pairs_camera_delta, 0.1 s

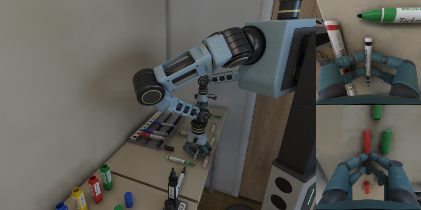R 297 47 1274, 3 92 40, -43 37 -82, 4, tips 19 -9 131, 19 12 131, -19 13 132, -19 -14 132. L 184 240 893, 4 92 40, -90 -14 42, 7, tips 18 11 109, 19 -12 110, -19 -12 109, -19 12 110. Base. Camera 576, -4 -92 -40

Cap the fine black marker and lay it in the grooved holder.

R: position x=+0 y=+1 z=+1 rotation rx=+0.0 ry=+0.1 rz=-0.2 grip=-4 thumb thumb_x=+0 thumb_y=+4 thumb_z=+0 index index_x=+0 index_y=-4 index_z=+0 middle middle_x=+0 middle_y=+0 middle_z=-1 ring ring_x=+0 ring_y=+1 ring_z=-1 | L: position x=+0 y=+0 z=+0 rotation rx=+0.0 ry=+0.0 rz=-0.1 grip=-7 thumb thumb_x=+0 thumb_y=-17 thumb_z=-18 index index_x=+0 index_y=+24 index_z=-29 middle middle_x=+0 middle_y=+24 middle_z=-28 ring ring_x=+0 ring_y=-24 ring_z=-28
